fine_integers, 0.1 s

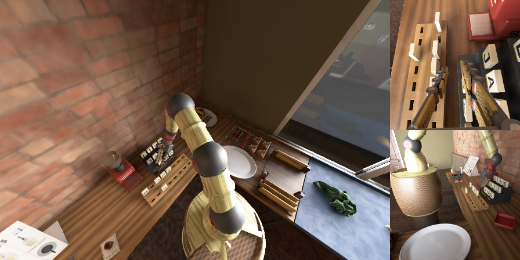R 569 78 136, -15 58 -80, 97 25 0, 29. Base. Camera 45 143 1045, 52 -39 -76, -60 -80 0
56949,7782,13576,-15876,-20376,-5265,2906,0,0,0

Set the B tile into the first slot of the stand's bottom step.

51989,9551,14178,-15974,-20320,-5292,2906,22,-8,-1
